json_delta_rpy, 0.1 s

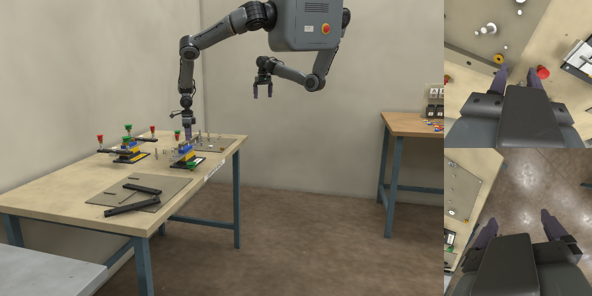R 456 -77 271, 0 0 -100, 0 -100 0, 94. L 457 430 74, 0 -1 -100, -88 48 0, 43. Base. Camera -1309 1064 544, 87 -41 -28, -44 -90 -3

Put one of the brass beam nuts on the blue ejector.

{"left": {"position": {"x": 10.5, "y": -4.9, "z": -6.4}, "rotation": {"roll": 0.2, "pitch": 0.1, "yaw": -3.6}}}
